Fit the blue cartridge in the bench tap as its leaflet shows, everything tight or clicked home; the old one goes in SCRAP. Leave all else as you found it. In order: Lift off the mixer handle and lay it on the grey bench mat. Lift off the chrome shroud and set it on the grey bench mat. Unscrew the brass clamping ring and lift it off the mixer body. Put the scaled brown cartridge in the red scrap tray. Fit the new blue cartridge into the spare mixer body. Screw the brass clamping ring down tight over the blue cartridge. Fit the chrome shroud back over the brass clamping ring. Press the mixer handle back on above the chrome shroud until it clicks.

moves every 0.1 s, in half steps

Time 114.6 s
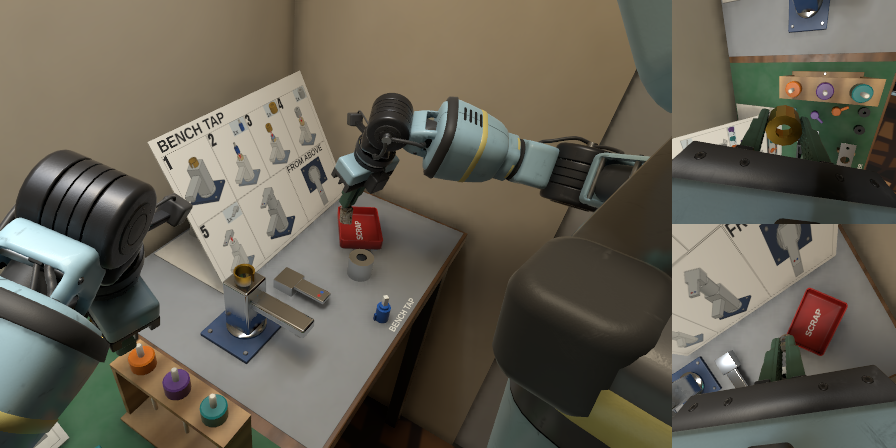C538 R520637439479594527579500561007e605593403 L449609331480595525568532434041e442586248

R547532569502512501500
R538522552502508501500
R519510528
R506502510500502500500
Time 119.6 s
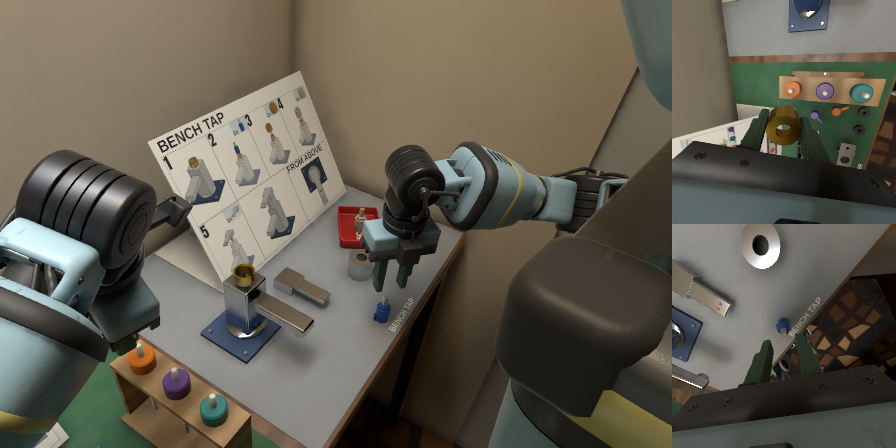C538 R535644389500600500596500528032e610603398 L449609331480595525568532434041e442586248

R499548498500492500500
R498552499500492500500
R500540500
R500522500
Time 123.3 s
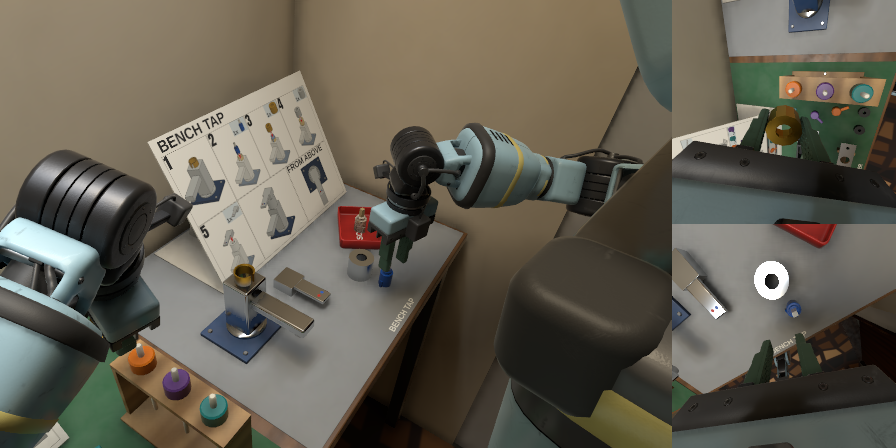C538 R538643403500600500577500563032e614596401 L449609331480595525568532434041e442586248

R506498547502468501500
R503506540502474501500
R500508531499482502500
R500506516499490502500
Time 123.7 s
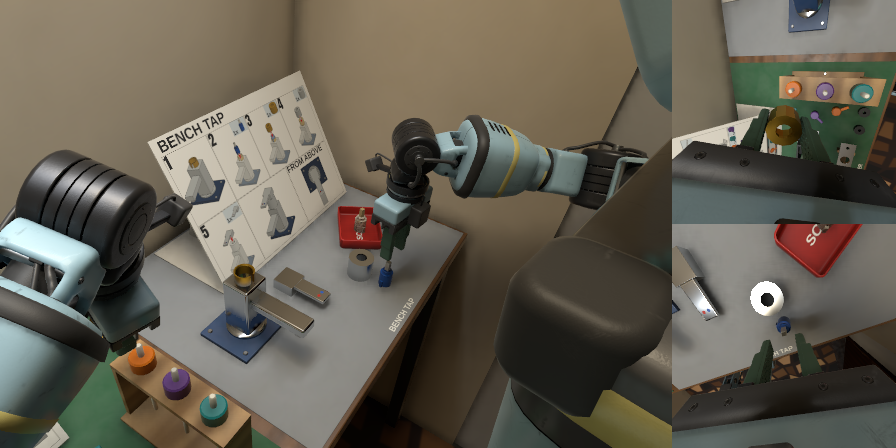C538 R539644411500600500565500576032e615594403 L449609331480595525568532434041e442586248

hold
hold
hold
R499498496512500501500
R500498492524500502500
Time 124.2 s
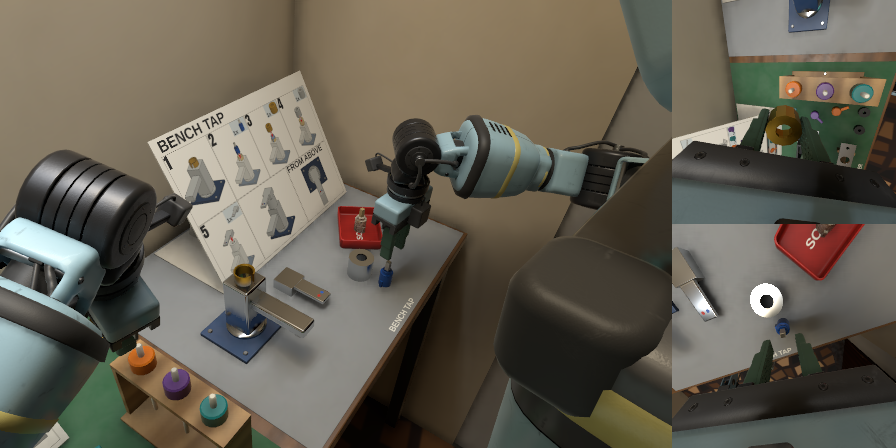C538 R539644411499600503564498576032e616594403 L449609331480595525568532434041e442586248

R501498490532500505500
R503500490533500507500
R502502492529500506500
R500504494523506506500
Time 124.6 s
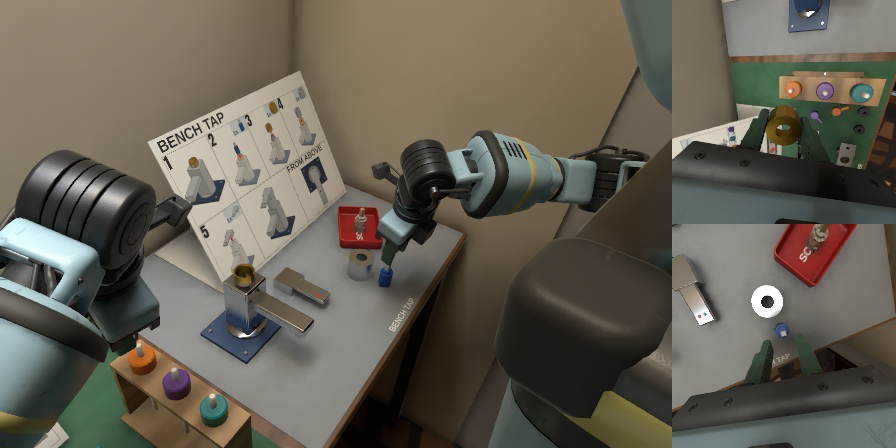C538 R539644409495596527565482574032e618595402 L449609331480595525568532434041e442586248

R499502496511530511500
R501500498501556519500
R500500500496568522500
R500500500494568521500
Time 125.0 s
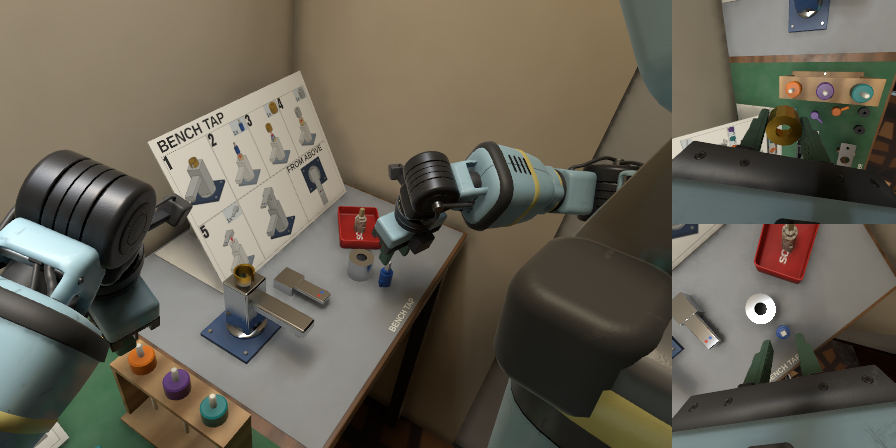C538 R539644408495594533588489546032e618599400 L449609331480595525568532434041e442586248

R500500500495554517500
R500502500498538514500
R500500500500520508500
R500500500499506502500e499496504
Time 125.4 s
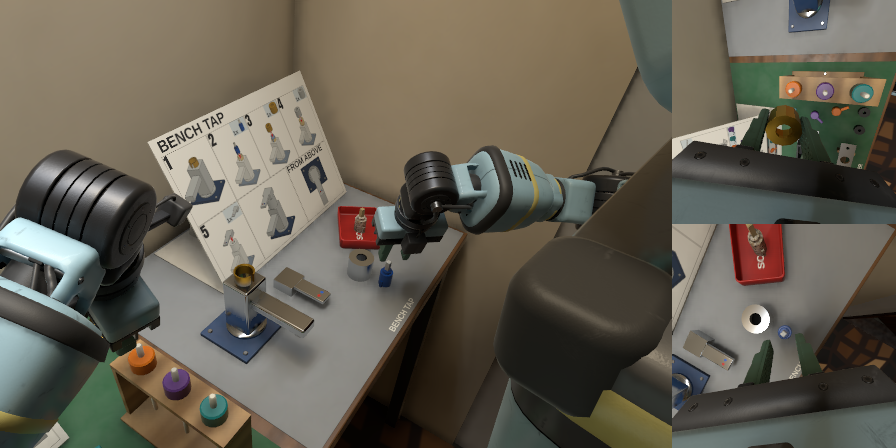C538 R539644408494594533598500517032e618602398 L449609331480595525568532434041e442586248

hold
hold
hold
hold
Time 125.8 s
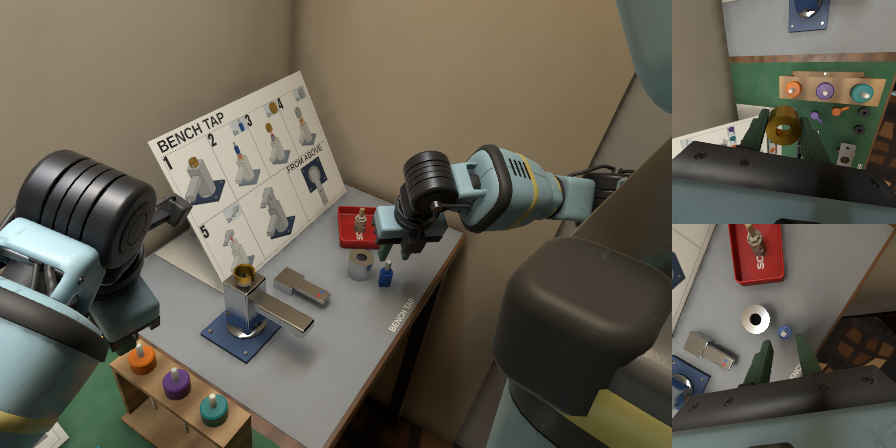C538 R539644408494594532599500517032e618601398 L449609331480595525568532434041e442586248

R499498502488500499500
R498498506476500496500
R497498510469500493500
R497500510465500492500
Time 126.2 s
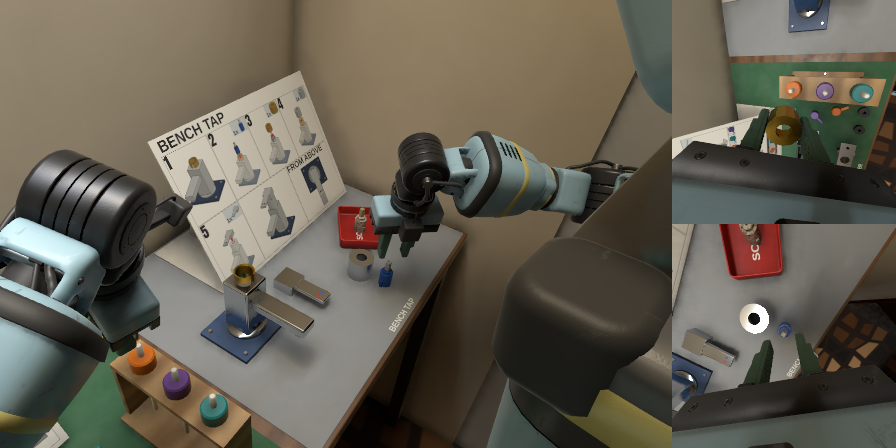C538 R539644410498599515599500517032e617600399 L449609331480595525568532434041e442586248

R498500508468500495500
R498500506476506498500
R499500504488538499500
R499500502496574499500
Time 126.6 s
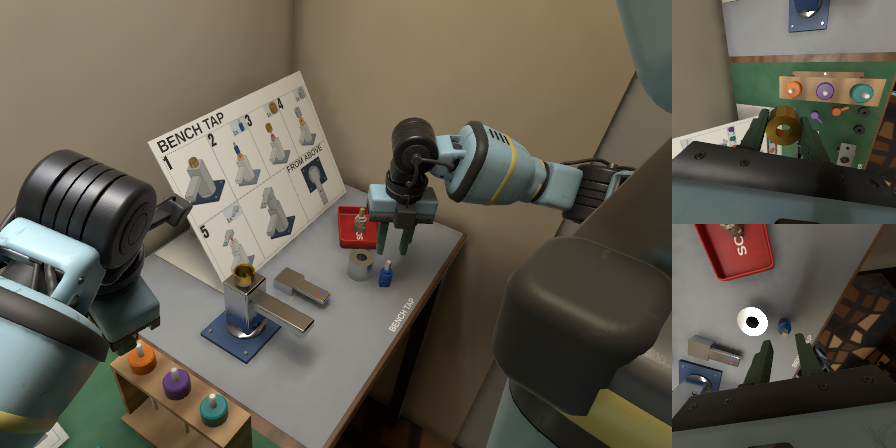C538 R538644411500600500600500497032e614600399 L449609331480595525568532434041e442586248

R500500500501590498500
R500500500500588500500e499504496
R501502498500572500500
R500500500500552500500
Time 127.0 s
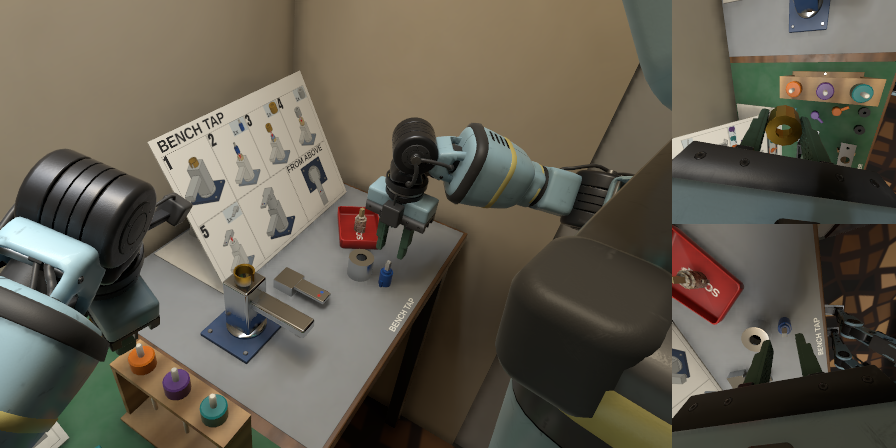C538 R538644411500600500581500442032e613602398 L449609331480595525568532434041e442586248

R500502500498528499500
hold
hold
hold
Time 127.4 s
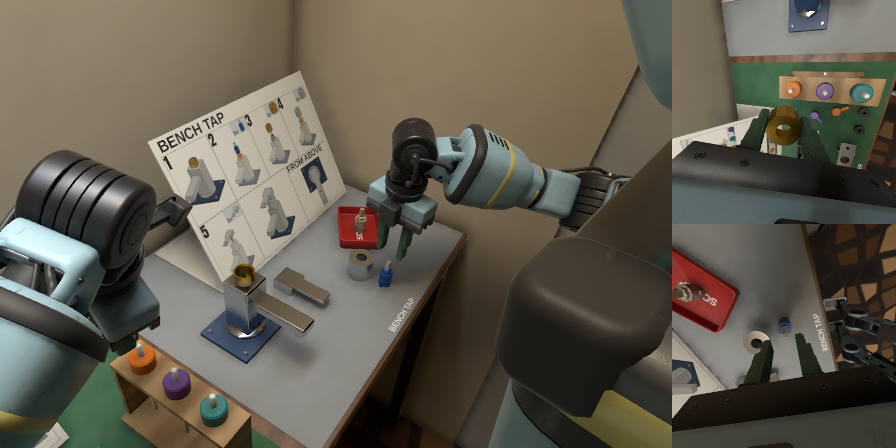C538 R538644411500600499576500435032e613603397 L449609331480595525568532434041e442586248

R501498498502510501500
R501498498502522499500
R500500500501528498500
R500500500498532499500
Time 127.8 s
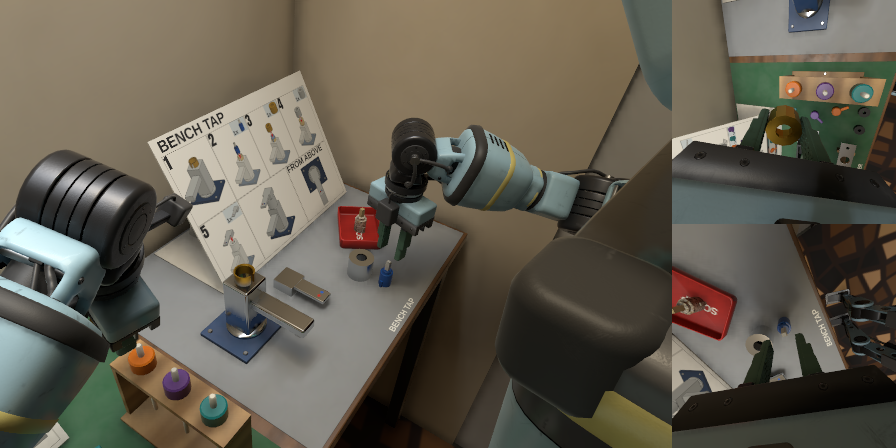C538 R538644411500600500565500424032e612604397 L449609331480595525568532434041e442586248

R500500500500534500500
R500500500500532500500
R498500499500526500500
R500502500500520500500
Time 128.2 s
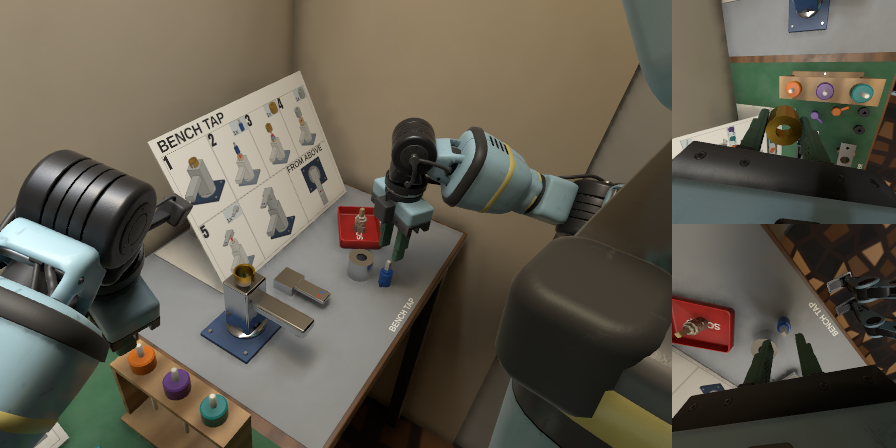C538 R538644411500600500546500411032e612605396 L449609331480595525568532434041e442586248

R500502500
R500500500500504500500
hold
hold
hold
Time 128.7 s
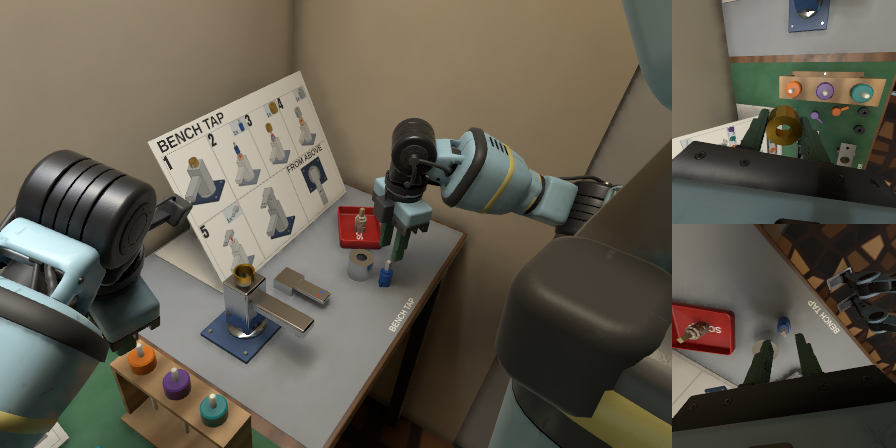C538 R538644411500600500543500410032e612606395 L449609331480595525568532434041e442586248

R500506500500488500494
R499512502500474500500
R501516502500468500500
R500518500500466500500
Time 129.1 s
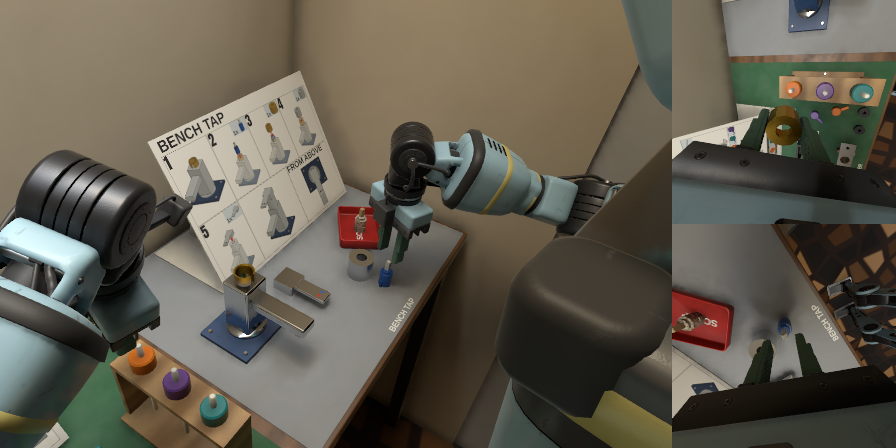C538 R538646411500600500557500418032e612605396 L449609331480595525568532434041e442586248

R500522500500464500500
R500526500500466500500
R500532500500476500500
R500532500499486502500
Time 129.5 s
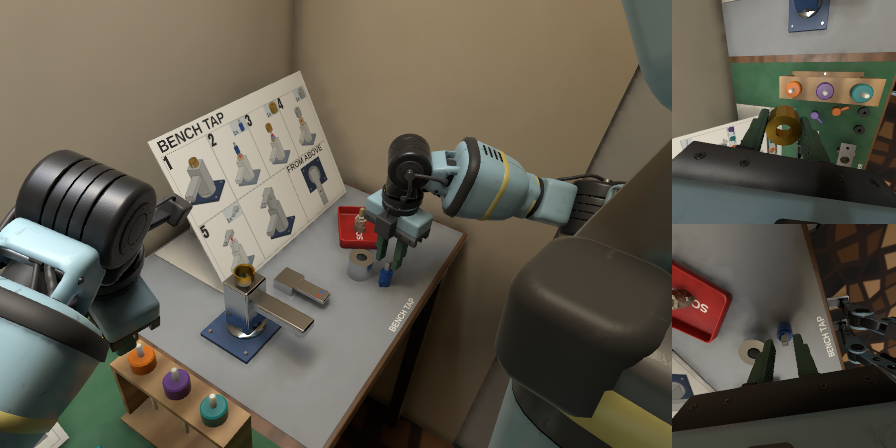C538 R538652411501600500574499433026e613605396 L449609331480595525568532434041e442586248

R500520500499492502500
hold
R500500500
R500500500500500500474
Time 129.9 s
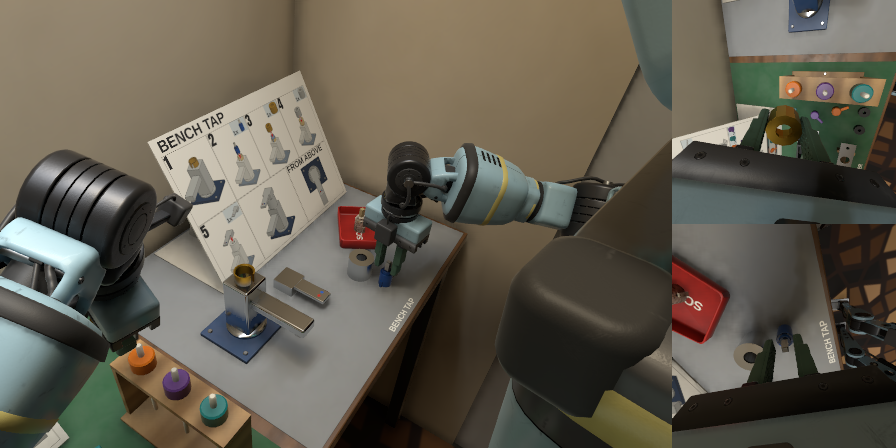C538 R538654411500600500577500436026e613606395 L449609331480595525568532434041e442586248

hold
hold
hold
hold
hold
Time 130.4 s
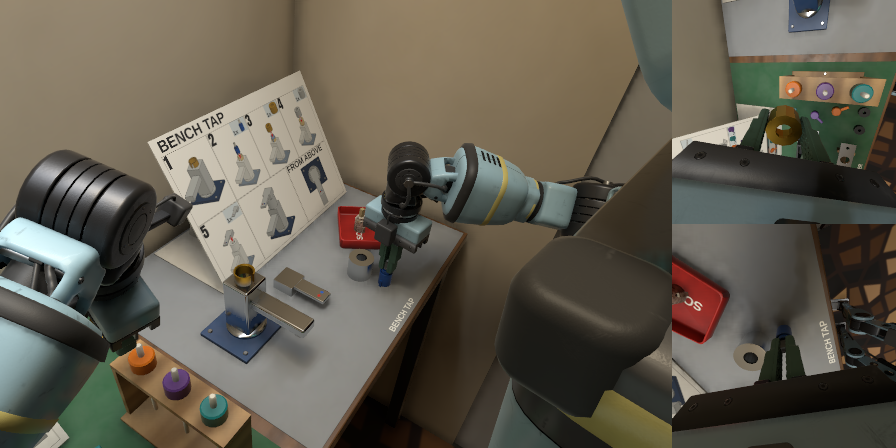C538 R538655411500600500577500436007e613606395 L449609331480595525568532434041e442586248

R502466492502498501500
R500432484502492501500
R482416468500480500500e481466526
R458420455499470498500e457448536
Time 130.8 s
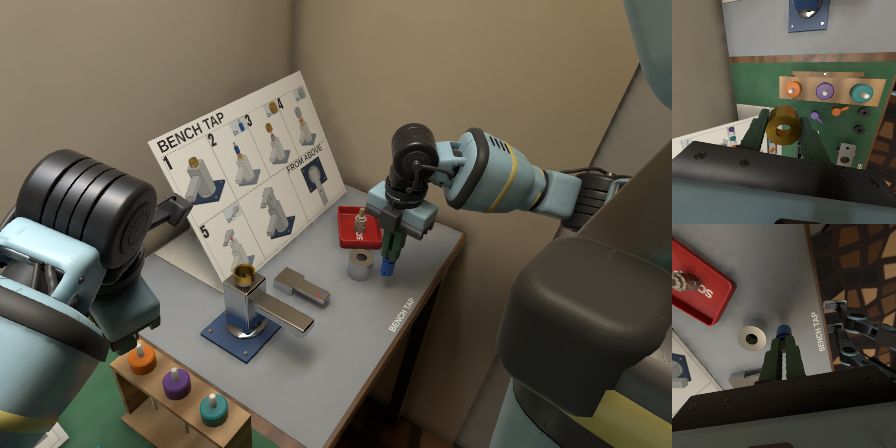C538 R537643407499600501581501442007e612602398 L449609331480595525568532434041e442586248

R435428455499466498500e434438536
R420436459498466499500e419434530
R413444464500466500500e411430521
R410448467500464500500e408438510
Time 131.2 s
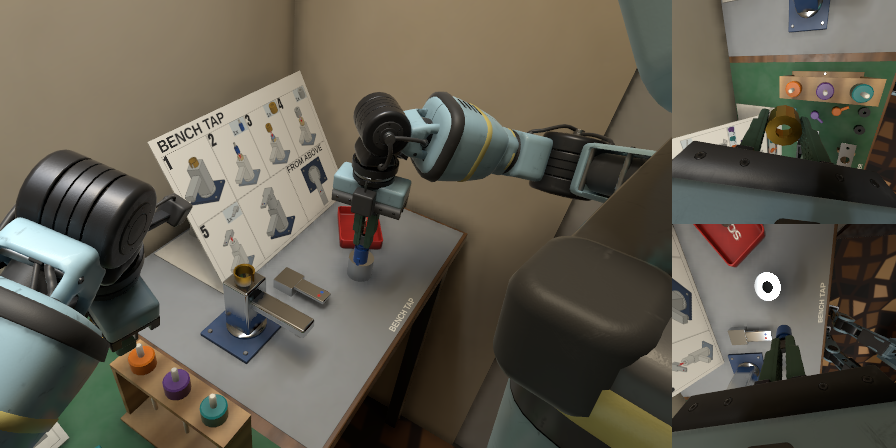C538 R520628398501600500594500465007e595587405 L449609331480595525568531434041e442586248

R407452468500464500500e405454493
R403458467500464500500e403456484
R401460467501464502500e405448476
R400466464499464502500e406456466
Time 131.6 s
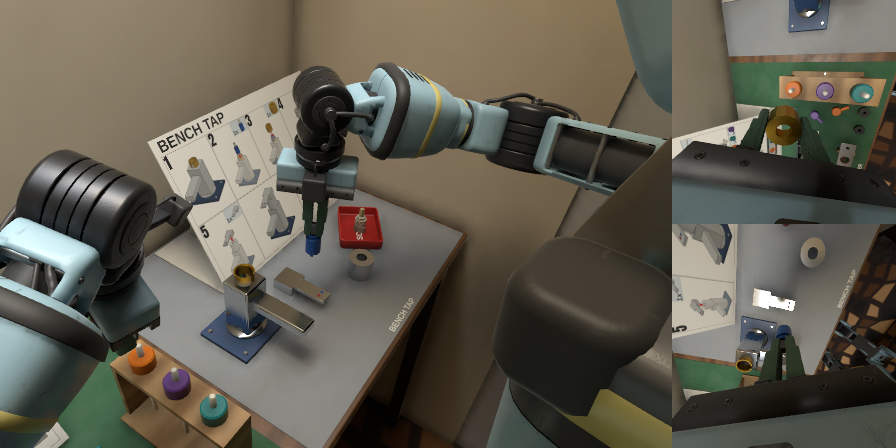C538 R499619391501600500600499492007e574576402 L449609331480595525568531434041e442586248

R400472462499462502500
R405484460500462500500
R423494462501468502500
R445504466501470502500
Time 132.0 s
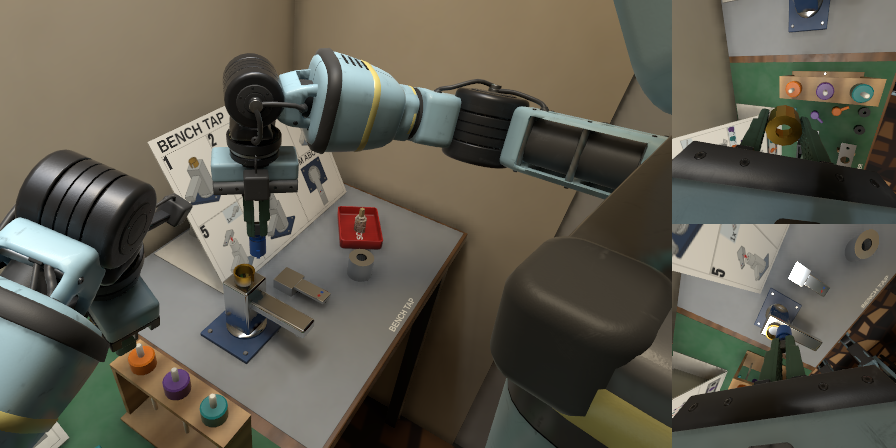C538 R479615383501600500598499519007e555570391 L448609331480595525568532434041e442586248

R472506482501446502500
R491502494499416502500
R500500500499404502500
R502502501500410500500
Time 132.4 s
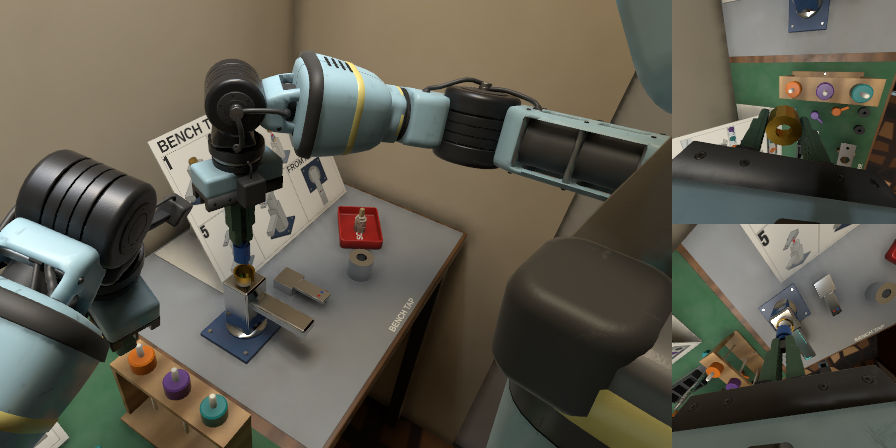C538 R475615381500600500574500567007e552568388 L449609331480595525568532434041e442586248

R500512500500442500500
R500520500
R500516500
R500506500500500500500
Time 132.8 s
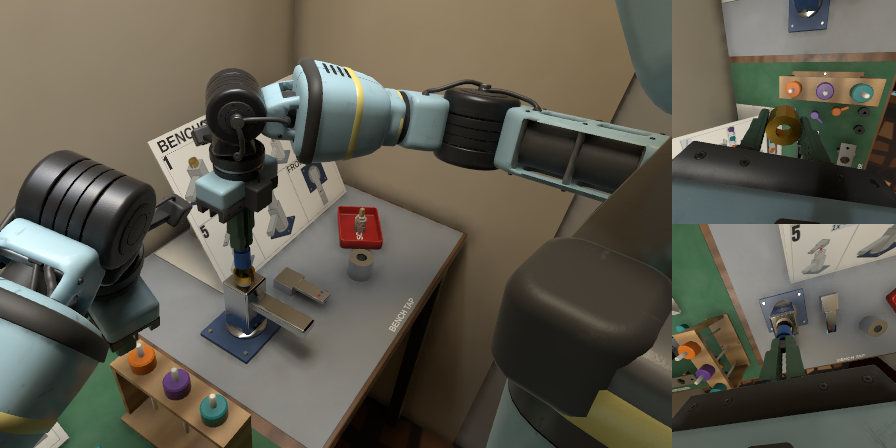C538 R475618381500600500554500584007e552569388 L449609331480595525568531434041e442586248

hold
hold
R500510500
R502520501
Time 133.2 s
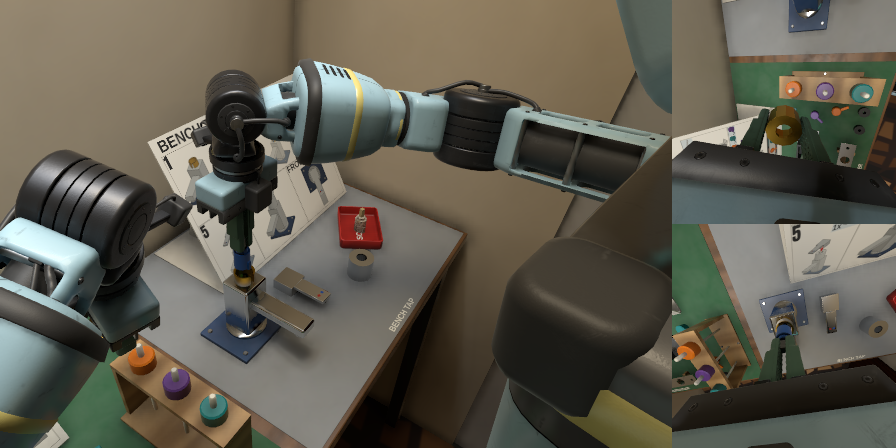C538 R475619381500600500554500584007e552569388 L449609331480595525568532434041e442586248

R502524501
R500522500
hold
R498512501
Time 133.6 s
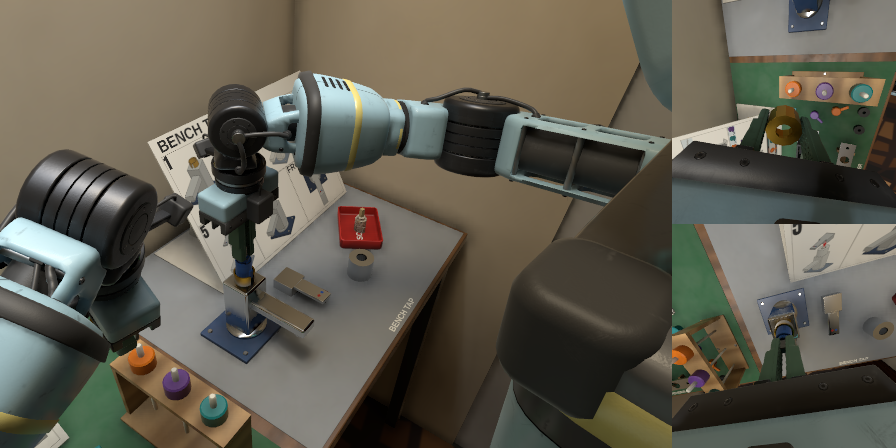C538 R476624380500600500554500584007e552571388 L449609331480595525568532434041e442586248

hold
hold
R499508502
R500516500501500502525
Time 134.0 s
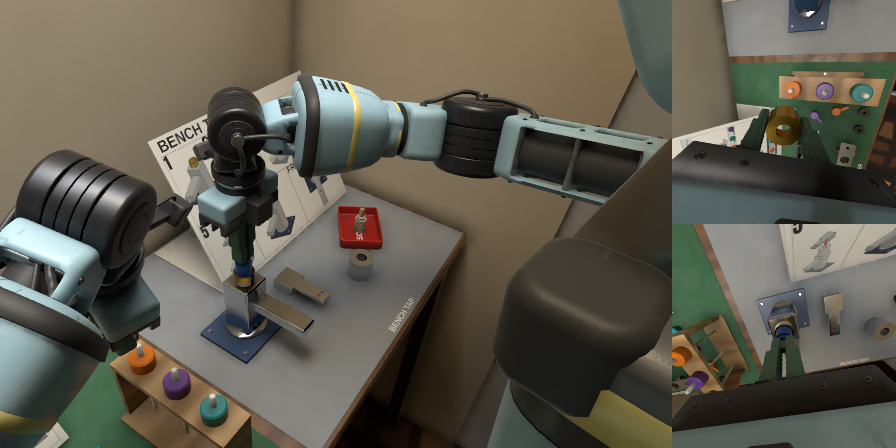C538 R476624380500600500554500584007e552572388 L449609331480595525568532434041e442586248

hold
R498504501500500500500
hold
R501500498
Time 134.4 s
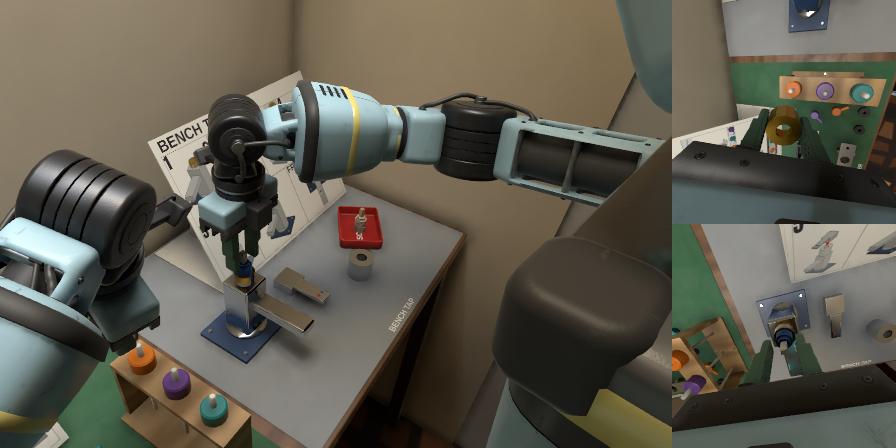C538 R476626381500600500554500584032e552573388 L449609331480595525568532434041e442586248

hold
hold
hold
R503466505
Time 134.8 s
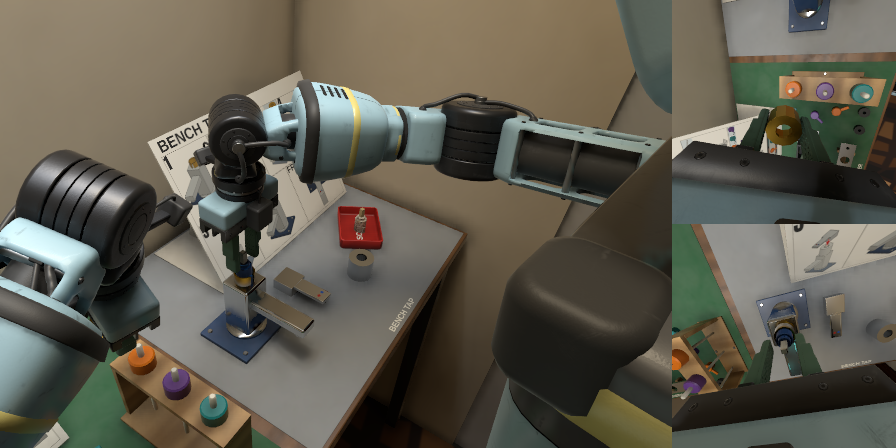C538 R476626380500600500554500584032e552573388 L449609331480595525568531434041e442586248

R509438513502502501500
R531450540501502502500
R554484567501502502500
R567504583
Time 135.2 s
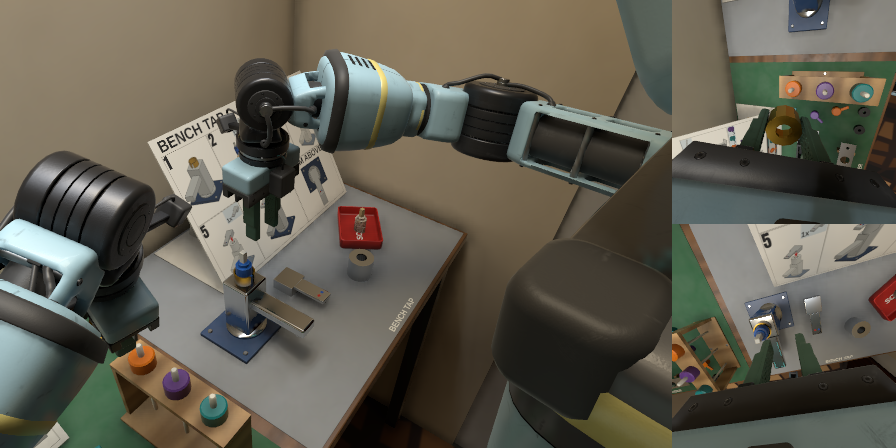C538 R484617391498600502555500583032e559569395 L449609331480595525568531434041e442586248

R568510583502502501540 L503500505499498498500
R571518575 L514504525497496495500
R571526565503502503500 L528508549494492492500e510500563
R574546549508508508500 L539510571492490490500
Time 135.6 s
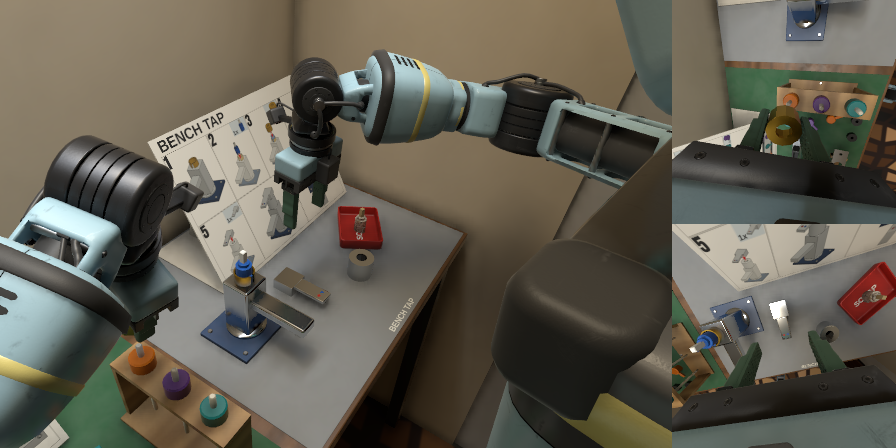C538 R500622406496600504557499582072e576571404 L453610339484596521572526436041e443586255

R576562533511514513500 L546512583491488489500
R575570521514514516500 L550514584491488489500
R575568521516516519500 L548512584491488489500
R573566520514516518500 L546512583491488489500
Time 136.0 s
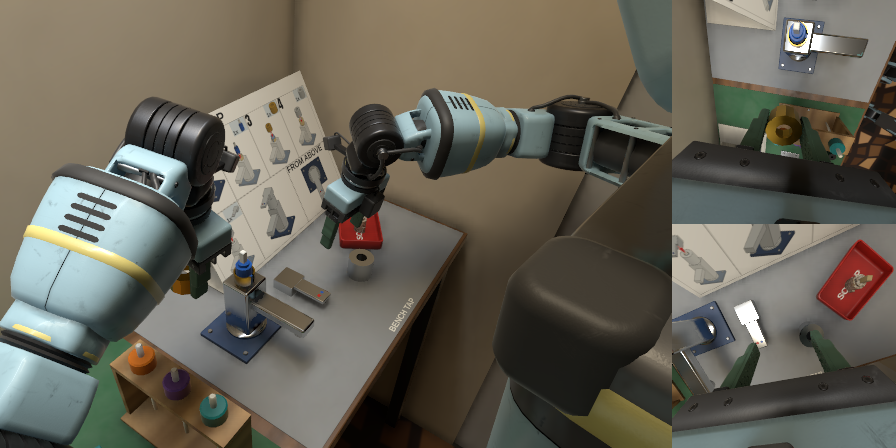C538 R516637411485597516566498575072e598578409 L463613357491599511580514441041e451586277

R571566520514516518500 L548514584489486489500e551482593
R560556516512512516500 L548514584488486491500e556474590
R546542513507510512500 L546514581490488491500e562474583
R525522507504506507500 L540522567494490492500e559480566
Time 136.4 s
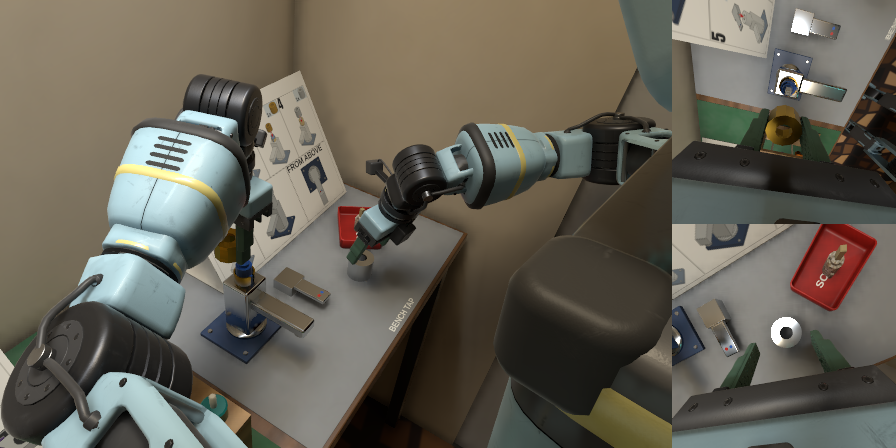C538 R529648415476594525573500568072e616583408 L474617375498600502586503448041e464581297

L527532551495492495500e549490549
L513542528497496497500e531504523
L502550507
L498544499
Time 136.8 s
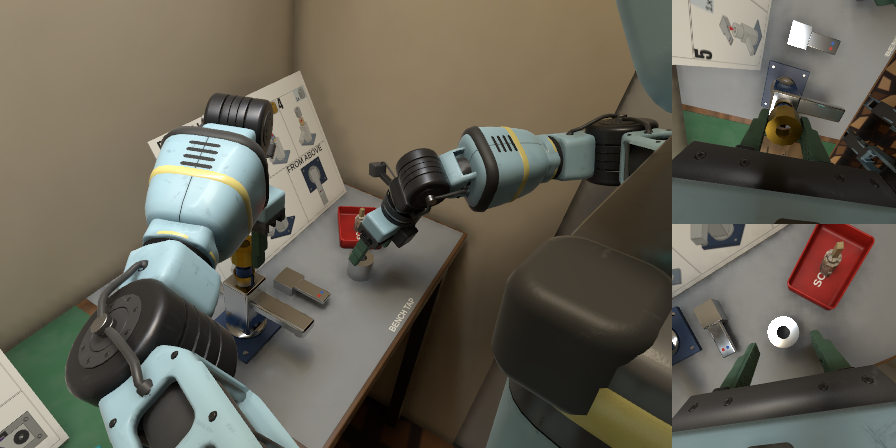C538 R529648415476594526573500568072e617583408 L477626380500600499587500451041e472582304

L498536499
L500520500
hold
hold
hold
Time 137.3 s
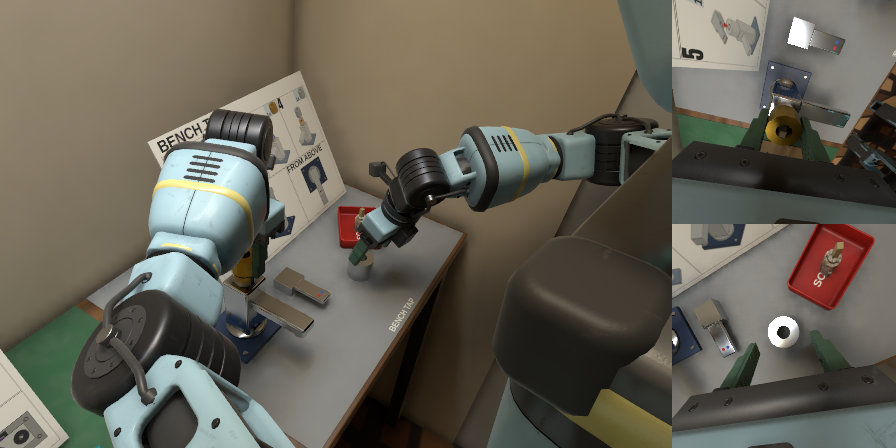C538 R529648415476594526573500568072e617583408 L477630380500600500587500450041e472584303

L498512499
L498522499
L498518499
hold
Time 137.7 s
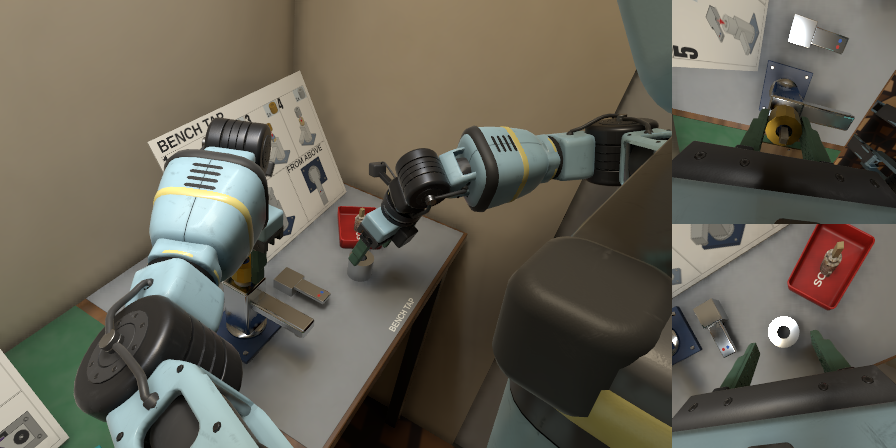C538 R529648415476594526573500568072e617583408 L476633379500600499587500451041e473585303

hold
hold
L500504500500546500500
L500504500500592500500
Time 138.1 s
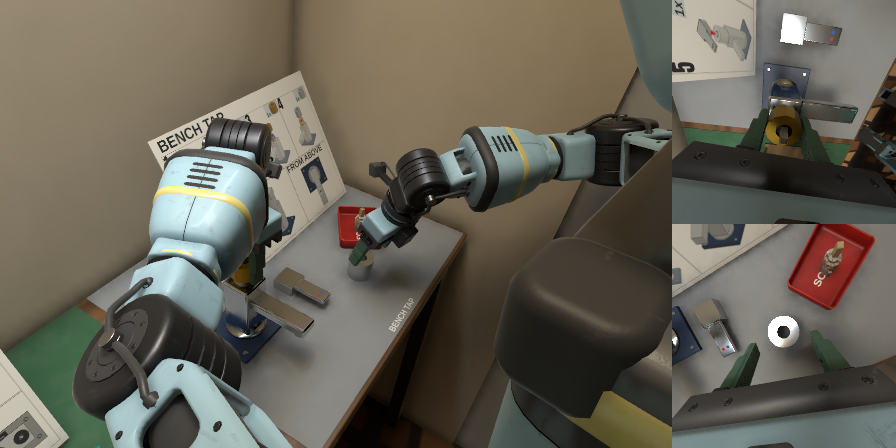C538 R529648415476594526573500568072e617583408 L476633379500600500573500432041e472585303

L500504500501608498500e488486497
L500504500501610498500
L500504500500610500500
L500504500498608499500
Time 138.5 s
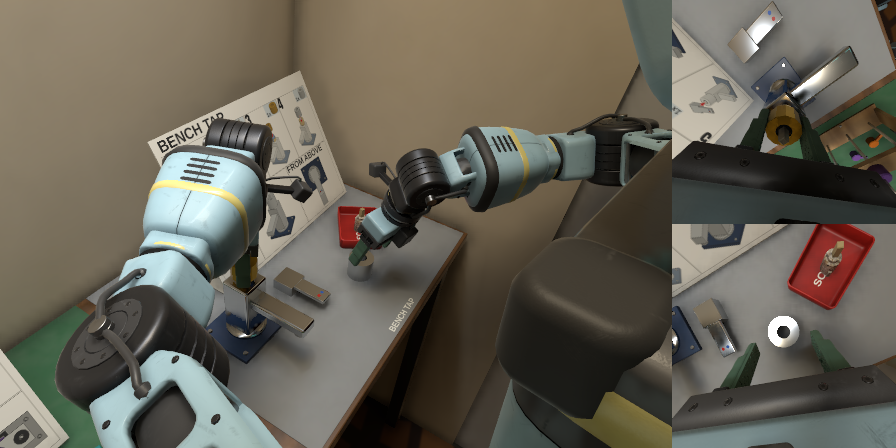C538 R529648414476594526573500568072e617583407 L476633379500600500501500400041e470582302

L500504500498610499500
L500504500498610499500e494484500
L500504500498610499500
R499500502 L500504500498610499500
